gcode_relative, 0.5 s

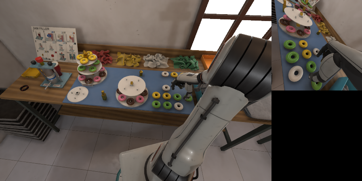R 465 -279 75, 0 1 -100, 92 38 0, 56, tips 21 13 177, 21 119 178, 9 62 105, -14 57 94, -30 56 84. Base. Camera 16 137 726, 63 -15 -76, -23 -97 0

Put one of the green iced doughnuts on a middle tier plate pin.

G91 G1 X0.0 Y-1.3 Z-2.3 A0.2 B0.0 C-0.2 S56.0
